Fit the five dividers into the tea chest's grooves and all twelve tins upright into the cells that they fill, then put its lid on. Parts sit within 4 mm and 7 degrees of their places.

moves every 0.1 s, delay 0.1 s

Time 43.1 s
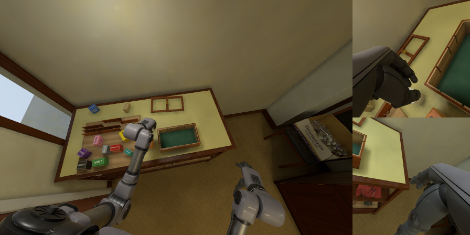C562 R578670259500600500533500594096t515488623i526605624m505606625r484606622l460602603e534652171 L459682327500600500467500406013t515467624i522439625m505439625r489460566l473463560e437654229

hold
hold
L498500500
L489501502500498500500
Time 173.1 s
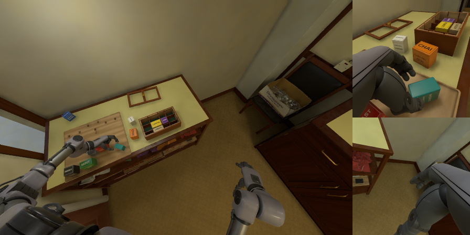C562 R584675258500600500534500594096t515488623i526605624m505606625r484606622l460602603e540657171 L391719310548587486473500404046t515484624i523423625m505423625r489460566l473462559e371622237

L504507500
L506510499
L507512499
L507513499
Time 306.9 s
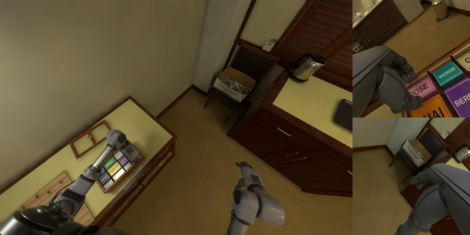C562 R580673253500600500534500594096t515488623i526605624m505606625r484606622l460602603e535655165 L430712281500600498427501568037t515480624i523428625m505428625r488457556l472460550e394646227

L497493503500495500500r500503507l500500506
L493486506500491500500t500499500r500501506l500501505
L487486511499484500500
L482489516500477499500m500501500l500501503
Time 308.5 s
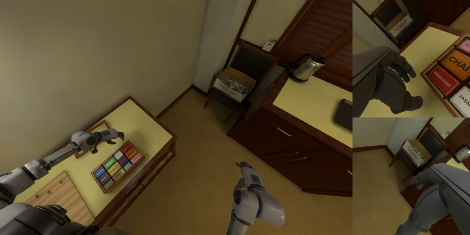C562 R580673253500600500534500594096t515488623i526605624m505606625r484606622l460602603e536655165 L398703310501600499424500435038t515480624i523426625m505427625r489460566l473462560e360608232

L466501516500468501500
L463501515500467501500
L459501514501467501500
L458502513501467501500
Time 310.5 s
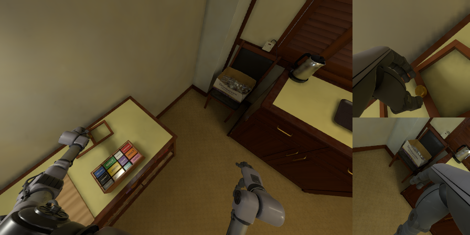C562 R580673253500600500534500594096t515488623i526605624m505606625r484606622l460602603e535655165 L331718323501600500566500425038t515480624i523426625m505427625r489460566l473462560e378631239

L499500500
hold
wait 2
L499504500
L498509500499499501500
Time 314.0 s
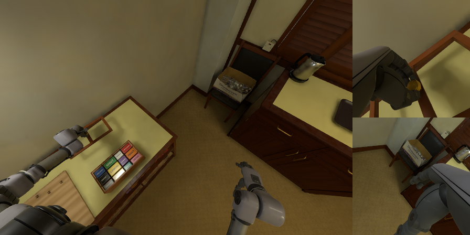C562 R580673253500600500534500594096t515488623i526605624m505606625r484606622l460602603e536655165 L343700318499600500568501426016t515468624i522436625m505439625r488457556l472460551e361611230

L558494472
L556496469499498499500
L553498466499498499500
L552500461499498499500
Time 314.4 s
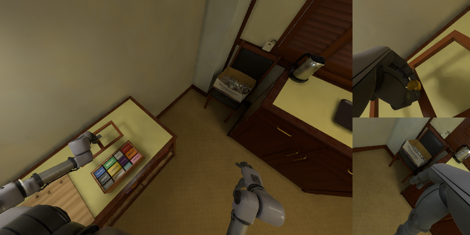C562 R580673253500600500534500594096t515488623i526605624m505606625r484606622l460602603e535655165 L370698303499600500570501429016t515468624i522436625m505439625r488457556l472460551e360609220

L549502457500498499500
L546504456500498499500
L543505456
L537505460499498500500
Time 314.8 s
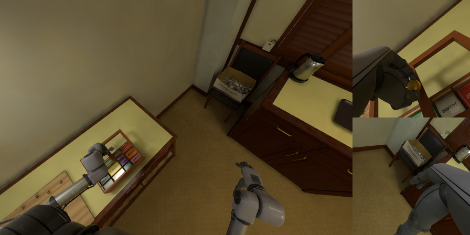C562 R580673253500600500534500594096t515488623i526605624m505606625r484606622l460602603e535655165 L388699287500600500572500431016t515468624i522436625m505439625r488457556l472460551e370621203

L531506465
L523506475500499499500
L514506484
L507505492
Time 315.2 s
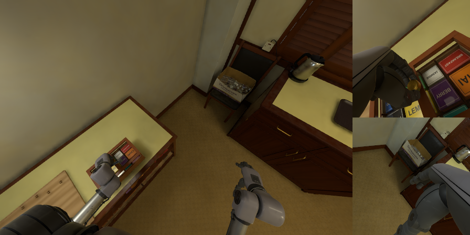C562 R580673253500600500534500594096t515488623i526605624m505606625r484606622l460602603e535655165 L401702273500600500574500432016t515468624i522436625m505439625r488457556l472460551e392633181

hold
L500500500
hold
hold
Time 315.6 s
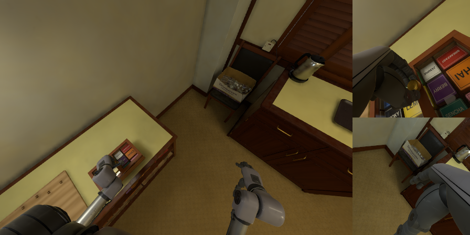C562 R580673253500600500534500594096t515488623i526605624m505606625r484606622l460602603e535655165 L402703272500600500574500432016t515468624i522436625m505439625r488457556l472460551e394633180

L500500500
L499501499501501500500
L500503499
L500504498501501500500
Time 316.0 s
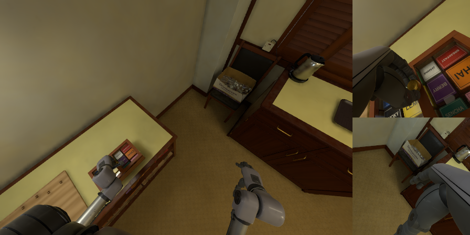C562 R580673253500600500534500594096t515488623i526605624m505606625r484606622l460602603e535655165 L401704272500600500573500432016t515468624i522436625m505439625r488457556l472460551e394633179

L500503499501501500500
L499502499501501500500
hold
hold
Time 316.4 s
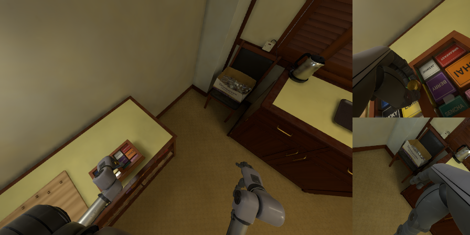C562 R580673253500600500534500594096t515488623i526605624m505606625r484606622l460602603e535655165 L401705271500600502572501431016t515468624i522436625m505439625r488457556l472460551e395633179

hold
L500499500501500500500
L500500500
L500501500501499499500
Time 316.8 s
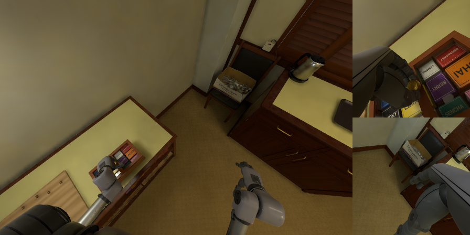C562 R580673253500600500534500594096t515488623i526605624m505606625r484606622l460602603e535655165 L401705271500600502572502431016t515468624i522436625m505439625r488457556l472460551e395633178

L500502500
L500502500500500500500
L500503500
L500503500
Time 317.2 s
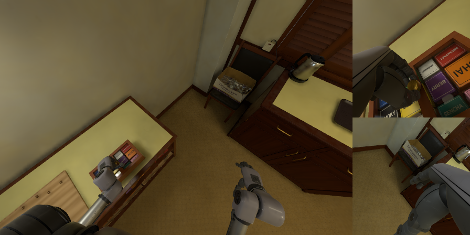C562 R580673253500600500534500594096t515488623i526605624m505606625r484606622l460602603e535655165 L402707271501600503572501431016t515468624i522436625m505439625r488457556l472460551e395633178

L500502500
L500501500
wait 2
L500500500t504471488i499518494m500514494
Lt501490497i500506498m500505498
Lt500501500i500499500m500499500
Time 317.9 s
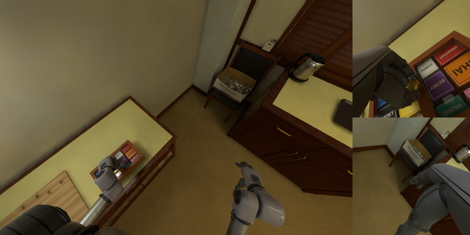C562 R580673253500600500534500594096t515488623i526605624m505606625r484606622l460602603e535655165 L402708271501600503572502431016t515468624i522436626m505439625r488457556l472460551e396634178

hold
Li500499500
Lt500500499m500499500
Lt500502500i500497500m500497500
L500499500t500507500i501494500m500493500r500501503l500501502
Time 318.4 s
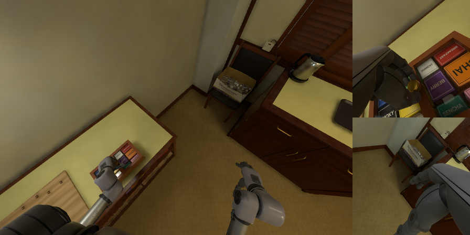C562 R580673253500600500534500594096t515488623i526605624m505606625r484606622l460602603e535655165 L402707271501600503572502431022t515471624i522433626m505436625r488457556l472460551e396634178

Lt500510500i501491499m500489499r500501505l500501504
Lt500507501i501494500m500492500r500501505l500501504
Li500498500m500496500r500501505l500501505
Lr500501505l500501504
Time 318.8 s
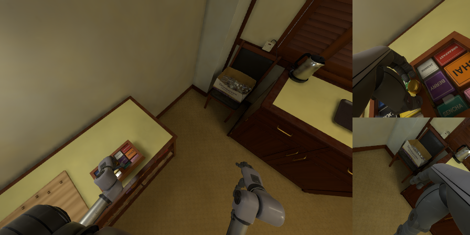C562 R580673253500600500534500594096t515488623i526605624m505606625r484606622l460602603e535655165 L402707271501600503572501431039t515480625i523426626m505426625r488458561l473461555e396633178

Lr500501504l500501504
Lr500501503l500501502
hold
hold
L500494500
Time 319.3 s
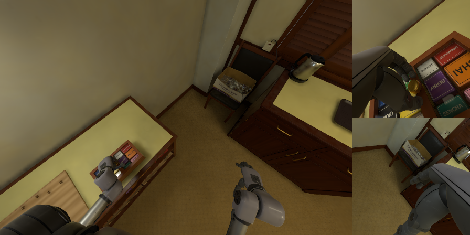C562 R580673253500600500534500594096t515488623i526605624m505606625r484606622l460602603e535655165 L402707271501600503572502431039t515480625i523427626m505426625r489460566l473462559e396633178

L500486500
L500477500
L500468501
L502460503
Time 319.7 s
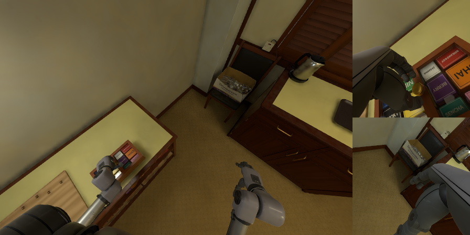C562 R580673253500600500534500594096t515488623i526605624m505606625r484606622l460602603e536655165 L402700271501600503573502431039t515480625i523427626m505426625r489460566l473462559e391630178

L506455507
L516464517499500500500
L525475528
L532486535498500500500
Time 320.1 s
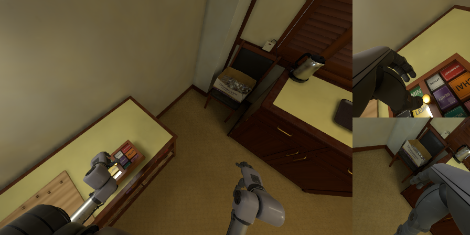C562 R579673253500600500534500594096t515488623i526605624m505606625r484606622l460602603e536655165 L405684275501600503572502431039t515480625i523427626m505426625r489460566l473462559e388630182

L533492537
L529495533499500501500
L523496526499500501500
L517497518
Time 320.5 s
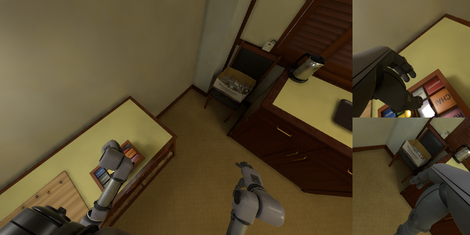C562 R580673253500600500534500594096t515488623i526605624m505606625r484606622l460602603e535655165 L419680291500600501573500431039t515480625i523427626m505426625r489460566l473462559e419652198

L512498512
L506500506
hold
hold
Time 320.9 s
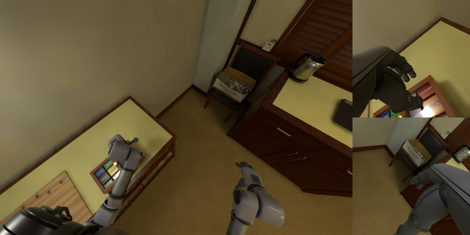C562 R580673253500600500534500594096t515488623i526605624m505606625r484606622l460602603e535655165 L423679295500600500572500431039t515480625i523427626m505426625r489460566l473462559e425654202

hold
hold
hold
hold
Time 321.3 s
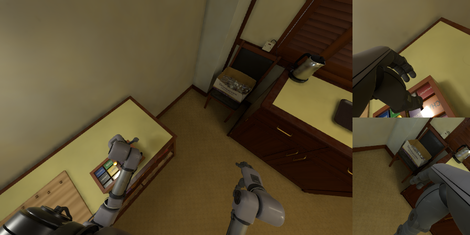C562 R580673253500600500534500594096t515488623i526605624m505606625r484606622l460602603e535655165 L423679295500600500572500431039t515480625i523427626m505426625r489460566l473462559e425654202

hold
hold
hold
hold
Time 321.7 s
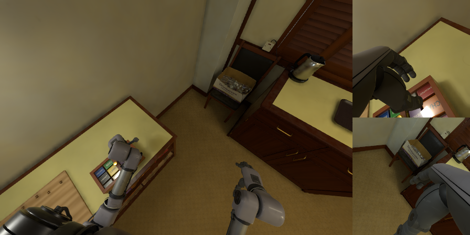C562 R580673253500600500534500594096t515488623i526605624m505606625r484606622l460602603e536655165 L423679295500600500572500431039t515480625i523427626m505426625r489460566l473462559e425654201

done
